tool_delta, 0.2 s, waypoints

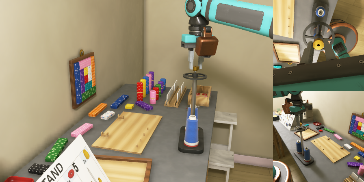R 228 251 1085, 0 100 0, 98 0 18, 26. Base. Camera 572, 0 31 95, 100 0 0

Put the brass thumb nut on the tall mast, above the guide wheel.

R500501508499499500494 B500500500
